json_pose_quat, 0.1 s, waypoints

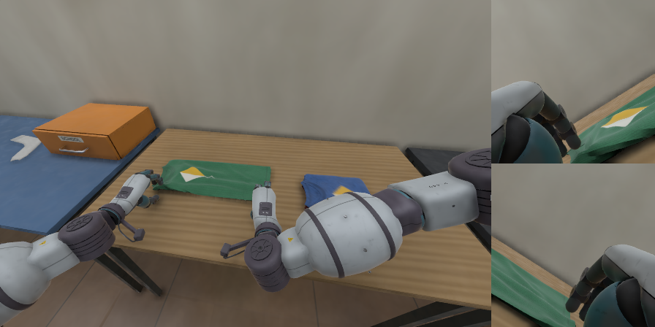R 626 12 841, 64 1 -77, 77 1 64, 34, tips 22 31 153, 30 85 154, 6 85 154. L 626 398 842, 64 4 -77, -77 -5 -64, 34, tips 21 -31 153, 30 -85 155, 6 -85 154. Base. Head 8 40. Camera 238 12 1337, 76 11 -64, 14 -99 0
{"right": {"position": [0.626, 0.012, 0.841], "rotation": [0.237, 0.660, 0.670, 0.243], "gripper": 0.034, "thumb": [0.022, 0.031, 0.153], "index": [0.030, 0.085, 0.154], "middle": [0.006, 0.085, 0.154]}, "left": {"position": [0.626, 0.398, 0.842], "rotation": [0.249, -0.685, 0.644, -0.232], "gripper": 0.034, "thumb": [0.021, -0.031, 0.153], "index": [0.030, -0.085, 0.155], "middle": [0.006, -0.085, 0.154]}, "base": [0.000, 0.000, 0.000], "head": [0.139, 0.700]}

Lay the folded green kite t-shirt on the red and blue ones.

{"right": {"position": [0.606, 0.011, 0.843], "rotation": [0.237, 0.660, 0.670, 0.242], "gripper": 0.035, "thumb": [0.021, 0.031, 0.153], "middle": [0.005, 0.085, 0.154]}, "left": {"position": [0.606, 0.397, 0.842], "rotation": [0.249, -0.686, 0.644, -0.231], "index": [0.030, -0.085, 0.154], "middle": [0.006, -0.086, 0.154]}, "head": [0.150, 0.701]}
